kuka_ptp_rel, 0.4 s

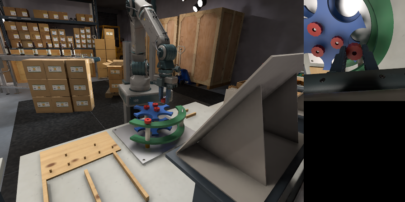R joints 31 20 35 120 -17 44 -100, 473 -11 207, 1 -1 -100, 91 41 0, 29. Torso joints 562. Base. Camera 1098 -338 470, -86 36 -36, 38 93 2

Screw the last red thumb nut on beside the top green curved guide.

PTP_REL {A1 -7.87, A2 5.57, A3 5.54, A4 -2.57, A5 -6.81, A6 0.86, A7 -9.80}
GRIP(18.8)
